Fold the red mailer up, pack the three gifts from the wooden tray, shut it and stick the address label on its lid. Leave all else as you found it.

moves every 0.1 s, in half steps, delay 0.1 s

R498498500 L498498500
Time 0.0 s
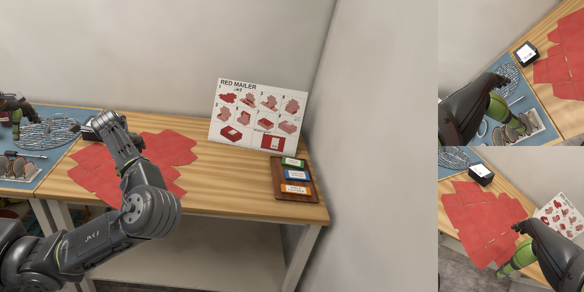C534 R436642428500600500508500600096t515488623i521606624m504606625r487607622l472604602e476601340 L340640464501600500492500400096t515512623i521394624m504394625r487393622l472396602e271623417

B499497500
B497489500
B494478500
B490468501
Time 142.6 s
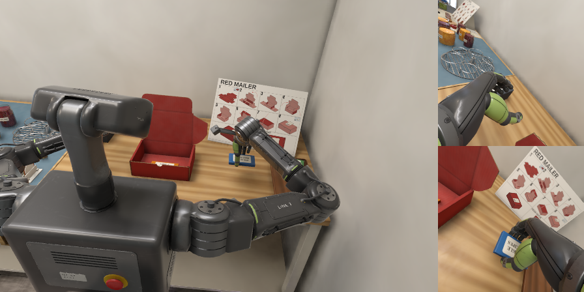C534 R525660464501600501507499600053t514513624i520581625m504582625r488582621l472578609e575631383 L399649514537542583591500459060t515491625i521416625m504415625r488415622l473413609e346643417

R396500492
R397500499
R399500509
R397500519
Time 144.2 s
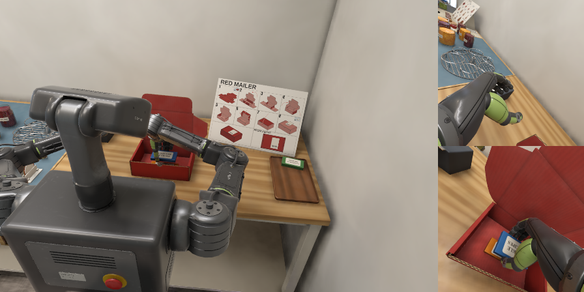C534 R451673480500600500507500600053t514513624i520581625m504582625r488582621l472578609e520638426 L398649514537542583591500459060t515491625i521416625m504415625r488415622l473413609e346643417

R502542498
R502526498
R502512498
R502504498t501518498i501491499m501494499r499498500
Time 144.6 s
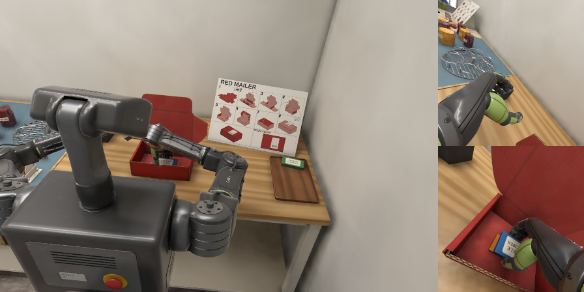C534 R451682480500600500507500600053t514513624i520581625m504582625r488582621l472578609e521643425 L398649514537542583591500459060t515491625i521416625m504415625r488415622l473413609e346643417

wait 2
Rt500509499i500496500m500497500r500499500
Rt499500500i499500500m499500500r501500500
Rt500498500i499502500m499502500r501502500l500502500
Rt500496500i500504500m500504500r500505500l500505500
Rt500493500i500508500m500508500r500508500l500512500
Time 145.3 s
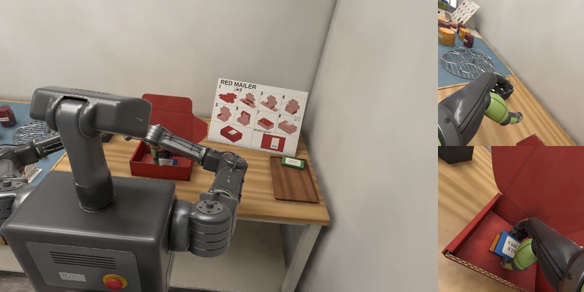C534 R451682480500600500507500600056t514511624i520582625m503582625r488583621l472578609e521643424 L398649514537542583591500459060t515491625i521416625m504415625r488415622l473413609e346643417

Rm500506500r500505500l500512499
R501498496t501496500i500504500m500503500r500502500l500507499
Rt501499500
hold
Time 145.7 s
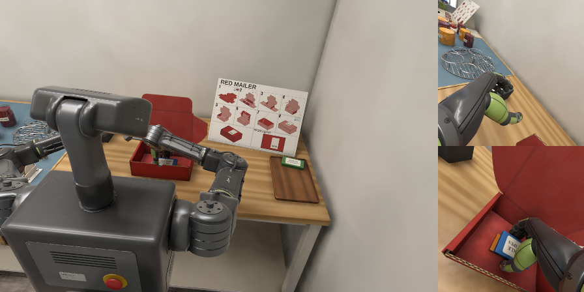C534 R451682480500600500507500600070t514504624i521589625m504589625r488589621l472590609e521643424 L398649514537542583591500459060t515491625i521416625m504415625r488415622l473413609e346643417

R502498498
hold
R502496498
R502484498
R500466498
R503446494
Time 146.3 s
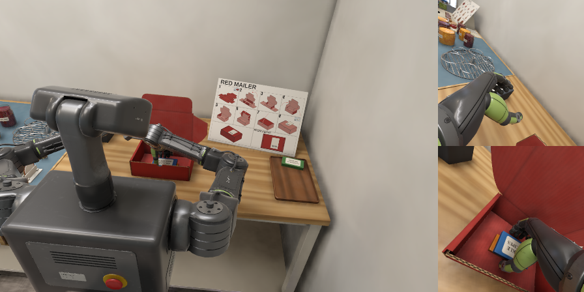C534 R451680480500600500507500600070t515504624i521589625m504589625r488589621l473589609e521643425 L398649514537542583591500459060t515491625i521416625m504415625r488415622l473413609e346643417

R505426493
R521424485e518462503
R541436473e537466496
R563452464t500497500i500503500m500503500r500503500l500504498
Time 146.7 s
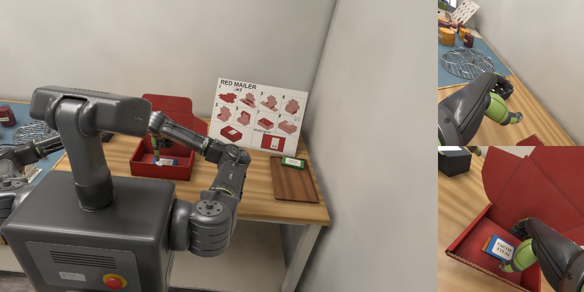C534 R454666478500600500507500600070t515504624i521589625m504589625r488589621l473589609e522636426 L398649514537542583591500459060t515491625i521416625m504415625r488415622l473413609e346643417

R582468461500502500500
R595482463t500498500
R603492469498504500500
R604496473498504500500
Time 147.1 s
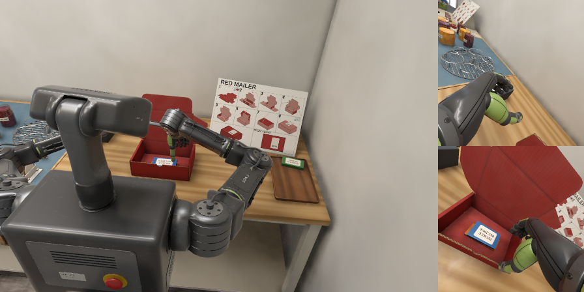C534 R472661470500600501508499600075t515502624i521592625m504592625r488592621l473590609e538634420 L399649514537542583591500459060t515491625i521416625m504415625r488415622l473413609e346643417

R604496473500504500500e587494442
R604494473500504500500e584494435
R606494475498504500500e575496432
R604498485498506500500e564498432
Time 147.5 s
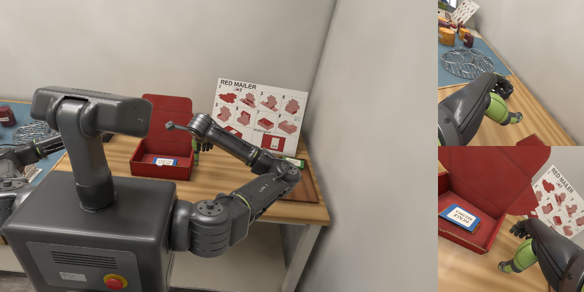C534 R495660465500600501512499599075t515502624i521592625m504592625r488592621l473590609e556634408 L399649514537542583591500459060t515491625i521416625m504415625r488415622l473413609e346643417

R603498503500506500500e556494434
R601500517500504500500
R601500529500504500500
R600502533500504500500
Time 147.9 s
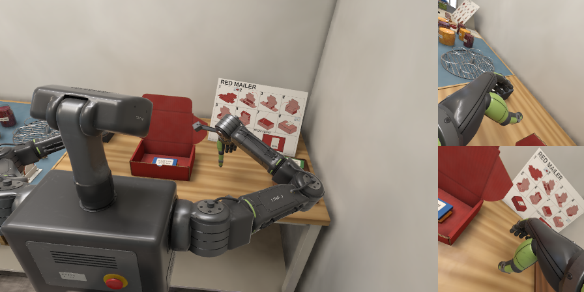C534 R517660467500600500515500599075t515502624i521592625m504592625r488592621l473590609e569633394 L399649514537542583591500459060t515491625i521416625m504415625r488415622l473413609e346643417

R601502536502506498500
R601500536502506498500
R600500535
R600500533500504500500
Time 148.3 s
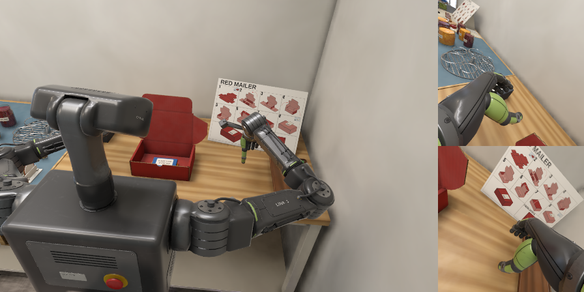C534 R539661475500600500518500598075t515502624i521592625m504592625r488592621l473590609e573632387 L399649514537542583591500459060t515491625i521416625m504415625r488415622l473413609e346643417

R600500533500506500500
R600500535502506498500
R600500535502504498500e496490511
R600500533502504498500
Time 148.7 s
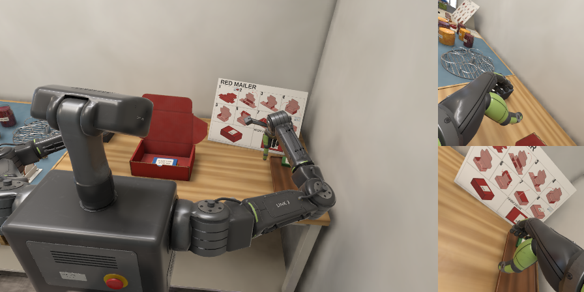C534 R561662483499600500522501598075t515502624i521592625m504592625r488592621l473590609e573632386 L399649514537542583591500459060t515491625i521416625m504415625r488415622l473413609e346643417

R600498533502506498500
R598500535500506498500
R598500535500506498500
R582500528
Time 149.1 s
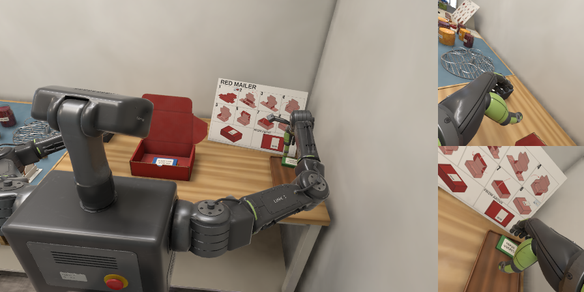C534 R583663491499600499525501597075t515502624i521592625m504592625r488592621l473590609e570630392 L399649514537542583591500459060t515491625i521416625m504415625r488415622l473413609e346643417

R559498520502502498500
R533498512
R511496504500502498500
R500496498500502498500
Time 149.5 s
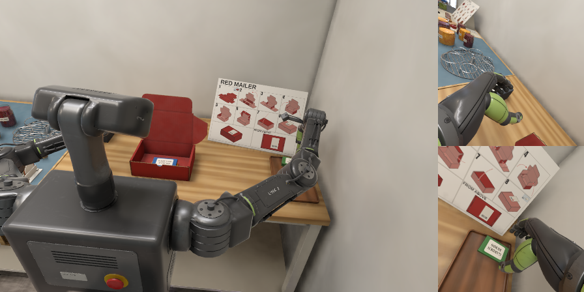C534 R595663495499600500526500597075t515502624i521592625m504592625r488592621l473590609e564627401 L399649514537542583591500459060t515491625i521416625m504415625r488415622l473413609e346643417

hold
hold
R496510499t500504500i500498500m500499500r500497500l499501500
R496526499500502498500t500510500i500495500m500497500
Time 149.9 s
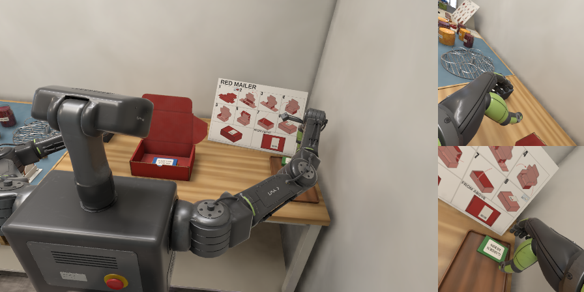C534 R595663495500600500527500596075t515502624i521592625m504592625r488592621l473590609e564627401 L399649514537542583591500459060t515491625i521416625m504415625r488415622l473413609e346643417

R496544499500504498500t500504500i500498500m500499500
R496558499t500499500i500499500m500498500
R496558499502504500500
R496552497
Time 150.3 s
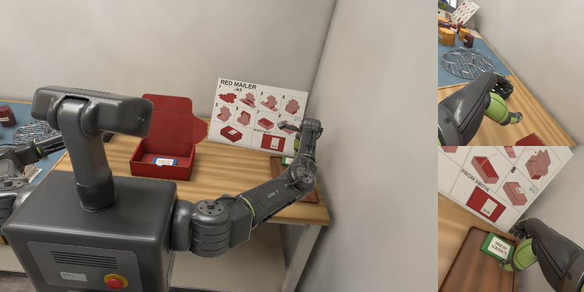C534 R594674495500600500529500596068t515506624i521589625m504590625r488589621l473591609e564631400 L399649514537542583591500459060t515491625i521416625m504415625r488415622l473413609e346643417

R498540498
R497526495
R495512491
R493502483
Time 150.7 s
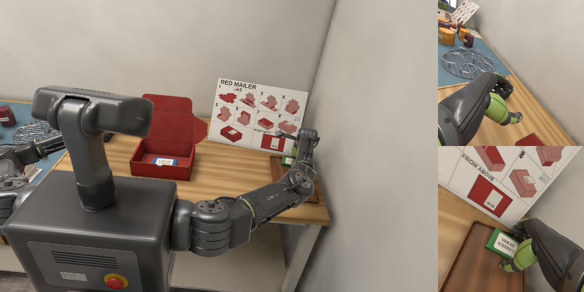C534 R594683495500600501530499595069t515505624i521589625m504589625r488589621l473591609e564636399 L399649514537542583591500459060t515491625i521416625m504415625r488415622l473413609e346643417

R492498476
R490496474
R492498478e517496481
R494500487
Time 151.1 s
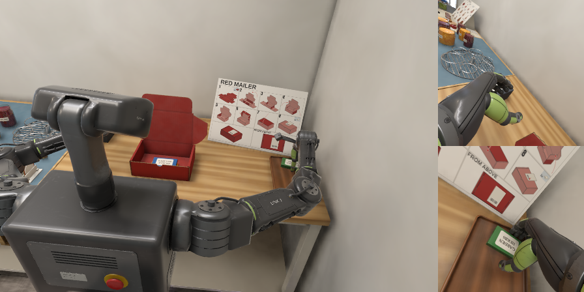C534 R593683491500600501530499595069t515505624i521589625m504589625r488589621l473591609e568638393 L399649514537542583591500459060t515491625i521416625m504415625r488415622l473413609e346643417

R496504497
R499508504t500506500i500494500m500494500r500494500l500495501
R501506506t500512500i500488500m500488500r500488500l500488501
R499504504t500512500i500488500m500488500r500488500l500488500
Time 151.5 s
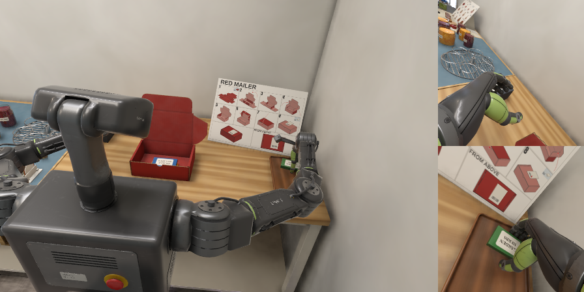C534 R593685491500600500530499595063t515508624i521586625m504586625r488586621l473587610e569637392 L399649514537542583591500459060t515491625i521416625m504415625r488415622l473413609e346643417

Rt500501500i500499500m501500500r500495500l500495499
R498498498t500505500i500499500m500502500l500499499
Rt501513499i500496500m500500499r500499500
Rt501518498i500492499m500496499r500498500
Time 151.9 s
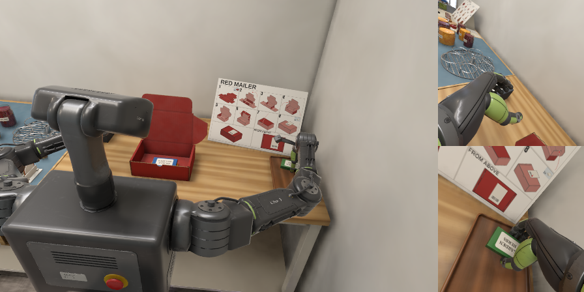C534 R593685491500600501530499595053t515513625i521581625m504582625r488579621l473579609e568638393 L399649514537542583591500459060t515491625i521416625m504415625r488415622l473413609e346643417

Rt501516498
Rt500517498i500489499m500494500r500497500l500498500
R498496500t500517497
R498490500i500489499
R498476498r500497500
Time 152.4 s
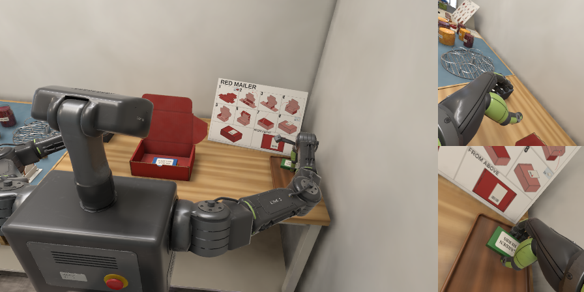C534 R593685491500600500530500595050t515515625i521580625m504580625r488579622l473577609e568637394 L399649514537542583591500459060t515491625i521416625m504415625r488415622l473413609e346643417

R496460497
R495442495
R491430492
R490422488
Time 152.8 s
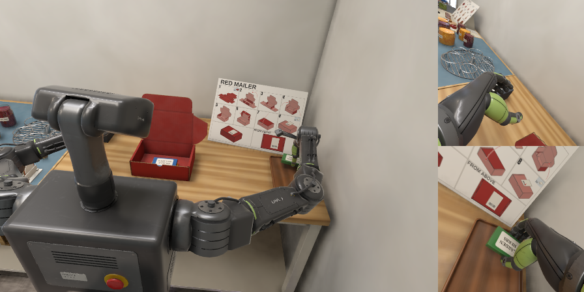C534 R592676491500600501530499595050t515515624i521580625m504580625r488579622l473577609e569635393 L399649514537542583591500459060t515491625i521416625m504415625r488415622l473413609e346643417

R486422487
R487436492
R491456494
R495478495
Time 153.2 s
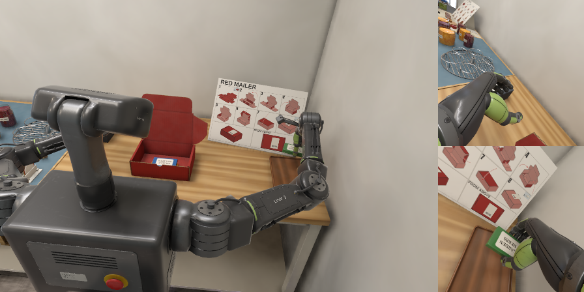C534 R590662489501600501530499595050t515515624i521580625m504580625r488579622l473577609e570630392 L399649514537542583591500459060t515491625i521416625m504415625r488415622l473413609e346643417

hold
R498496498
hold
R494496497
R479496492500498500500
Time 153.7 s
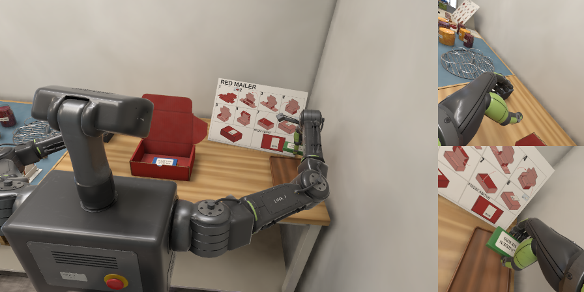C534 R590660489500600501530499595050t515515624i521580625m504580625r488579622l473577609e570629392 L399649514537542583591500459060t515491625i521416625m504415625r488415622l473413609e346643417

R458496485
R431496476500496500500
R408496468500494500500e517500470
R396496466498494502500
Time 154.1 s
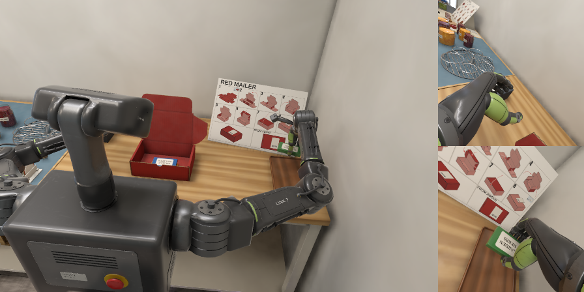C534 R582660486501600501528499596050t515515624i521580625m504580625r488579622l473577609e573630388 L399649514537542583591500459060t515491625i521416625m504415625r488415622l473413609e346643417

R392496465498494502500
R392496465500494502500
R392496465500494502500
R395496464498494502500t499517497r500496499
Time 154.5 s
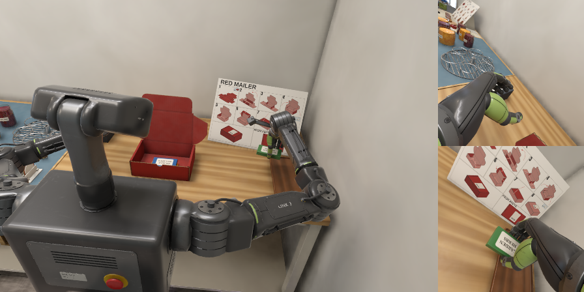C534 R559660479501600501524499597050t515515624i521580625m504580625r488579622l473577609e575631383 L399649514537542583591500459060t515491625i521416625m504415625r488415622l473413609e346643417

R393496463498492502500
R394496466498492500500e490500521
R394496466500494500500e487498526
R395496464500494502500
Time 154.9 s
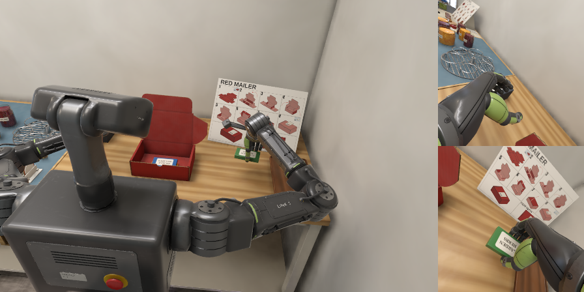C534 R537660471501600500519500598050t515514624i521579625m504579625r487579621l473577609e574631385 L399649514537542583591500459060t515491625i521416625m504415625r488415622l473413609e346643417

R394496466498494502500
R394498470498494502500
R394498480498494500500
R395498496500494500500
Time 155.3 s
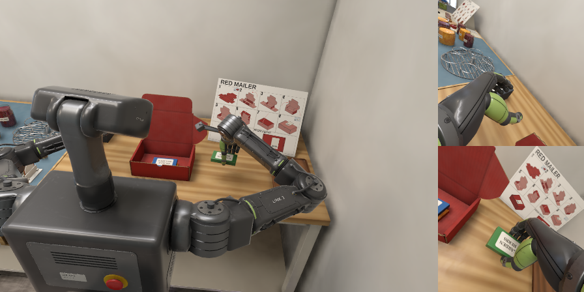C534 R514660464500600500515500599050t515514624i521579625m504579625r487579621l473577609e569633393 L399649514537542583591500459060t515491625i521416625m504415625r488415622l473413609e346643417

R394500512500492500500
R395504523498492500500e429500571
R394504527500494502500
R394502527500496502500
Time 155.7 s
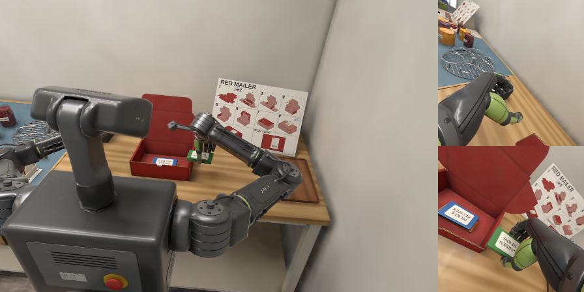C534 R491660466500600499510501599050t515514624i521579625m504579625r487579621l473577609e555634409 L399649514537542583591500459060t515491625i521416625m504415625r488415622l473413609e346643417

R398506527500496500500
R403508532502496500500
R411514536
R428526530e431504527
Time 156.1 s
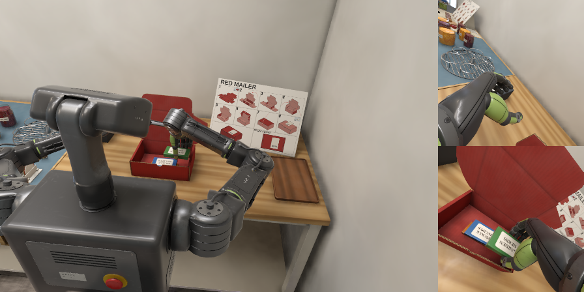C534 R468662473500600499507501600050t515514624i521579625m504579625r487579621l473577609e536635421 L398649514537542583591500459060t515491625i521416625m504415625r488415622l473413609e346643417

R447540524e449512516
R473552514e473526504
R491558503e495530495
R500548498
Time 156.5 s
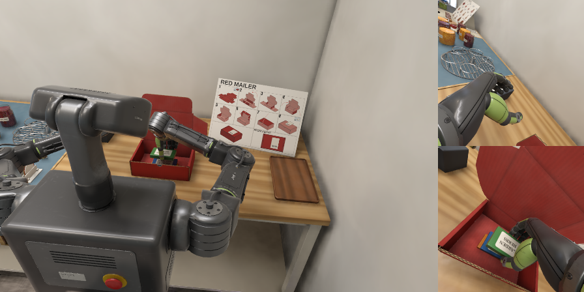C534 R456671478500600499507501600050t515514624i521579625m504579625r487579621l473577609e525638425 L398649514537542583591500459060t515491625i521416625m504415625r488415622l473413609e346643417

R504532499
R502516498
R502506498
hold
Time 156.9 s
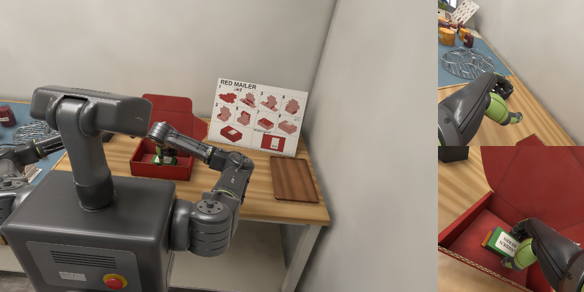C534 R456678479500600500507500600050t515514624i521579625m504579625r487578621l473577609e525642423 L398649514537542583591500459060t515491625i521416625m504415625r488415622l473413609e346643417

hold
Rt499514498i500493499m500497499r501498500
Rt500505500i500498500m500499500r500499500
Rt500499500i500501500m500501500r500501500l500501500
Rt500497500i500503500m500503500r500503500l500504500
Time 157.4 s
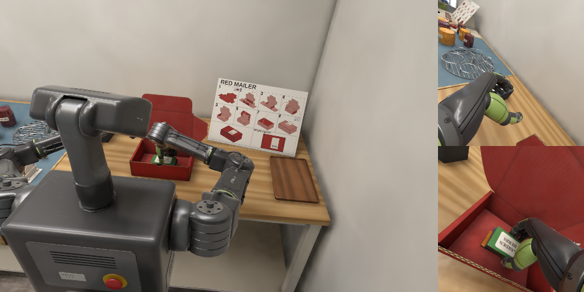C534 R456679479500600500507500600051t515513624i521579625m504579625r488579621l473577609e525642423 L398649514537542583591500459060t515491625i521416625m504415625r488415622l473413609e346643417

Rt500496500i500505500m500506500r500505500l500506500
Rt500492500i500509500m500511500r500509500l501510501
Rt500494500i500506500m500511500l500510500
Rm500506500
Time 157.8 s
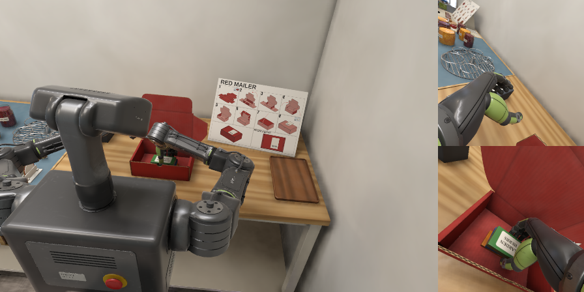C534 R456679479500600500507500600061t515509624i521585625m504585625r488584621l473584609e525642423 L398649514537542583591500459060t515491625i521416625m504415625r488415622l473413609e346643417

Rm501500500
Rm500498500
Rm500498500
R500496498
R500494498
R500480498t500501500
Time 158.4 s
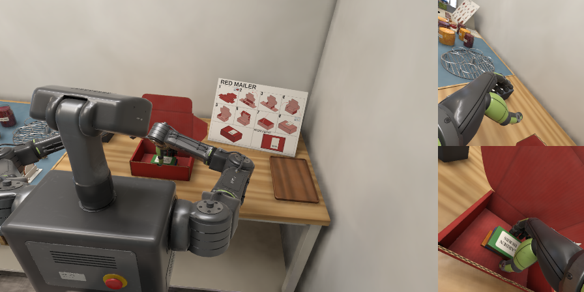C534 R456679479500600500507500600069t515505624i521588625m504589625r488588621l473590609e525642423 L398649514537542583591500459060t515491625i521416625m504415625r488415622l473413609e346643417

R501460496t500506500i500494500m500494500r500494500l499495500
R501436496t500512500i500488500m500488500r500488500l499489500
R501416496t500512500i500488500m500488500r500488500l500489500
R501404494t500511500i500488500m500488500r500488500l500489500
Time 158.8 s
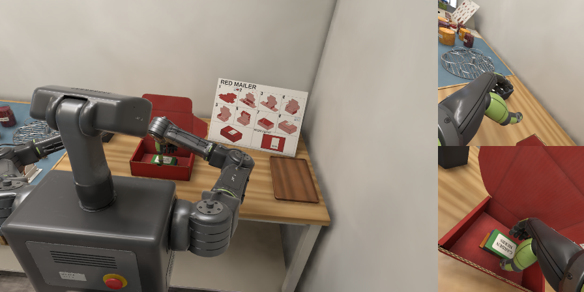C534 R456671478500600500507500600058t515510624i521582625m504583625r488583621l473584609e525638424 L398649514537542583591500459060t515491625i521416625m504415625r488415622l473413609e346643417

R501398492t500510500i500495500m500490500r500495500l500495500e490444510
R501396494502500500500t500508500i500495500m500495500r500495500l500495500e490438509
R500394498504500499500t500503500i500496500m500496500r500496500l500496500e486436508
R498394502508500499500t500499500i500499500m500499500e483436505
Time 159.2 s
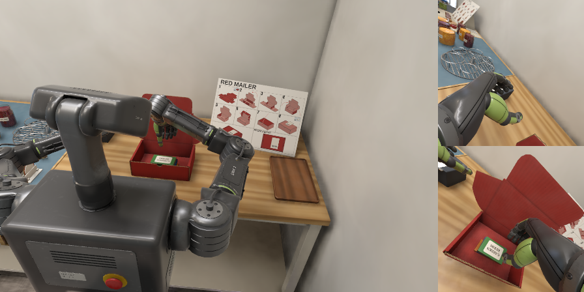C534 R455650477500600500507500600033t515523624i521572625m504570625r488572621l473574609e523627426 L398649514537542583591500459060t515491625i521416625m504415625r488415622l473413609e346643417

R495394507512500500500t501504499i500497499m500497500e490424498
R496394511516500499500t501500500i500499500m500501500e493410493
R498398514516498499500t500506499i500496500m500499500e492416488
R498412526514494500500t500510498i500494499m500498499e490440490
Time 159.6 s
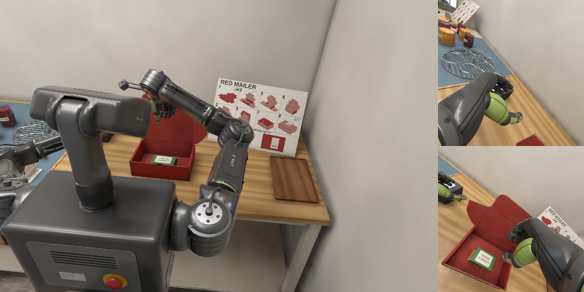C534 R454628479501600509507491599028t515525624i521568625m504568625r488569621l473571609e521610426 L398649514537542583591500459060t515491625i521416625m504415625r488415622l473413609e346643417

R501432543512490500500t500499500i501500500m501500500
R508458562510484500500t500496501m500501500
R512478575508480501500i500504501m500501501
R510490563506482501500
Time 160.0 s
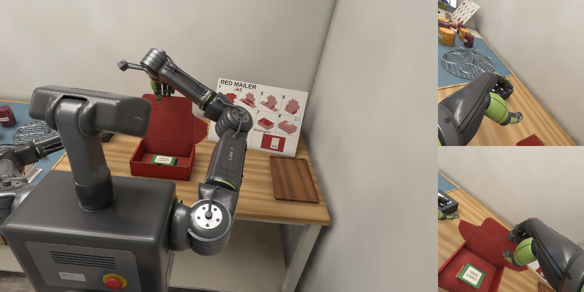C534 R454613489500598517499483598025t515527624i521567625m504568625r488569621l473571609e518601425 L398649514537542583591500459060t515491625i521416625m504415625r488415622l473413609e346643417

R507494542506488501500
R505498519504494501500
hold
hold
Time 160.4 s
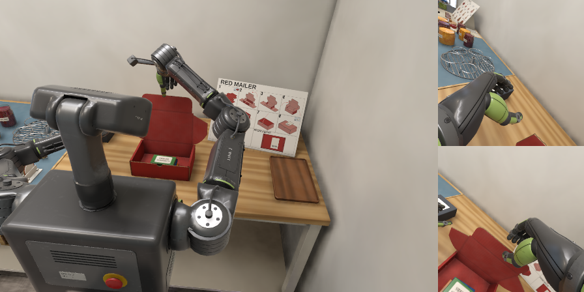C534 R455611500498598520490480597028t515525624i521568626m504568626r488569621l473571609e516602426 L398649514537542583591500459060t515491625i521416625m504415625r488415622l473413609e346643417

hold
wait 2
R505498497
hold
R505498497
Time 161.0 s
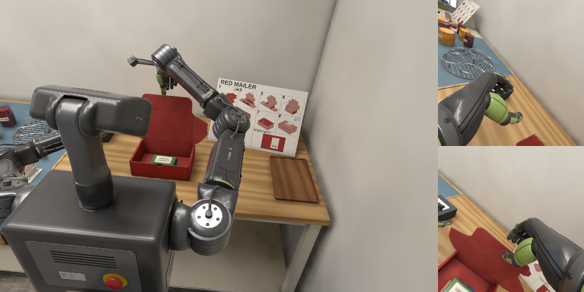C534 R455612500498598520490480597028t515525624i521568626m504568626r488569621l473571609e517602426 L398649514537542583591500459060t515491625i521416625m504415625r488415622l473413609e346643417

hold
hold
hold
R502508500t500504499i500498499m500499499r500498500l500498500
R502520502t500508498i500496499m500497499
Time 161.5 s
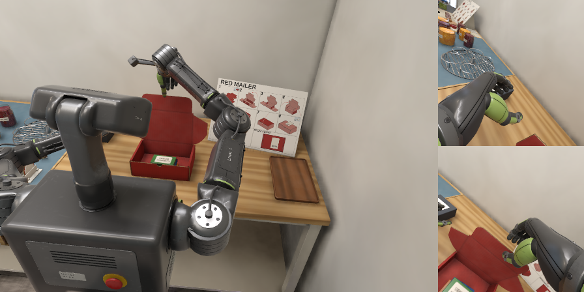C534 R455612500498598520490480597028t515525624i521568626m504568626r488569621l473571609e517602426 L398649514537542583591500459060t515491625i521416625m504415625r488415622l473413609e346643417

R501534504t500503500i500498500m500499500
R501540506t500506499i500497500m500498500r500495500l500495500
R499536506t500500501i500497500m500496500
R499524504t500502501i500496500r500495500l500495500
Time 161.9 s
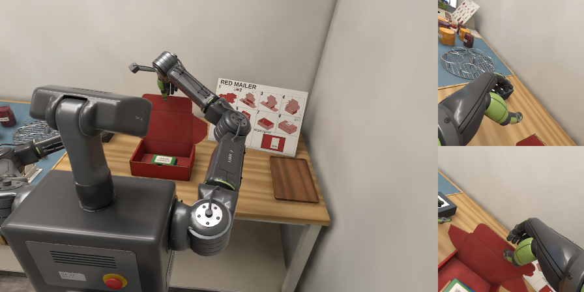C534 R455619501498598520490480597020t515531624i521565625m504567625r488566621l473568609e518606426 L398649514537542583591500459060t515491625i521416625m504415625r488415622l473413609e346643417

R502510500i500497500m500496500r500495500l500495500 L505496497
R503502496502500500500t500503500i500497500m500496500r500495500l500495500 L509496497
Rt500505500i500496500m500496500r500495500l500495500 L517496497
Rm500496500r500495500l500495500 L523496496
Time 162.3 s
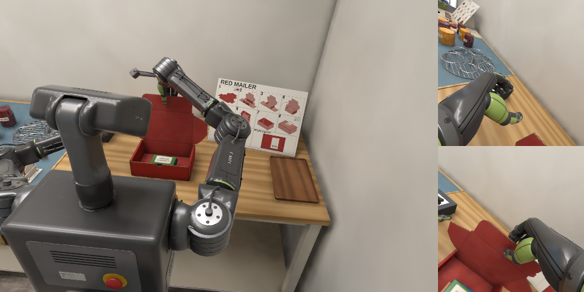C534 R455622502498598521490479597014t515533624i521561625m504561625r488559621l473562609e518609427 L399649514537542583591500459060t515491625i521416625m504415625r488415622l473413609e347643417

Rt500504500i500496500m500496500r500495500l500495500 L527496496
Rt500505500i500496500m500496500r500495500l500495500 L527498494e516496513
Rt500505500i500496500m500496500r500496500l500496500 L524498490
Rt500505500i500496500m500496500 L519496485
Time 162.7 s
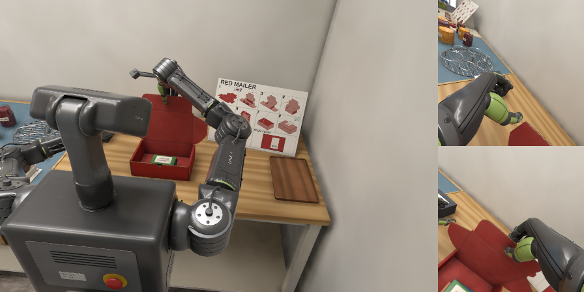C534 R455622502498598521490479597004t515537625i521556625m504556625r488553622l473555609e518609427 L404649514537542583591500459060t515491625i521416625m504415625r488415622l473413609e350643419

Rt500500499i500501500m500496500 L514498478
Rt501510496i500496498m500499499r500499500l500498500 L511498471
Rt503522491i499490496m500497498 L511496469t500503499
Rt504531486i499485494m500495497r500499500 L514496468
